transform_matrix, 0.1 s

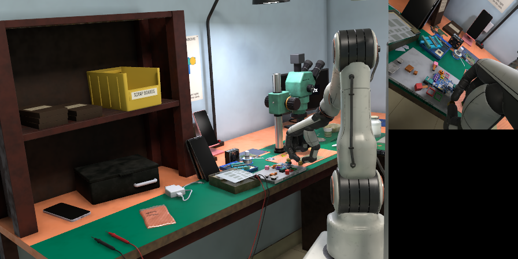R 342 -405 31, 3 -1 -100, 96 -28 3, 0, tips 24 51 155, 26 81 157, 9 62 95, -14 58 85, -30 58 76. Camera -201 1183 560, 52 -83 -22, -86 -51 -8
matrix: 0.284 0.958 0.030 0.342 0.959 -0.284 -0.007 -0.405 0.002 0.031 -1.000 0.031; gripper: 0.000; thumb: 0.024 0.051 0.155; index: 0.026 0.081 0.157; middle: 0.009 0.062 0.095; ring: -0.014 0.058 0.085; little: -0.030 0.058 0.076

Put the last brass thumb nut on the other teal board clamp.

matrix: 0.282 0.959 0.028 0.349 0.959 -0.282 -0.006 -0.395 0.002 0.028 -1.000 0.047; thumb: 0.025 0.060 0.151; index: 0.028 0.072 0.153; middle: 0.009 0.062 0.091; ring: -0.014 0.059 0.081; little: -0.030 0.059 0.073
